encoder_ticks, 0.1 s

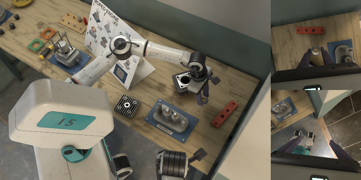R joints -23 134 62 115 -42 95 -121, 311 -205 290, 0 0 -100, 0 -100 0, 128. L joints 103 22 -109 63 -69 71 -20, 617 127 78, 12 -18 -98, -84 -55 -1, 44. Torso joints 276. Base. Camera 231 -358 1202, 9 50 -86, 93 -35 -11
1787,3569,2748,3354,1575,3134,673,128,3220,2301,808,2768,1263,2861,1824,44,276,0,0,2048

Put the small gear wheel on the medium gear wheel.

1787,3568,2748,3355,1575,3134,673,128,3278,2365,815,2904,1264,2884,1881,34,276,0,0,2048
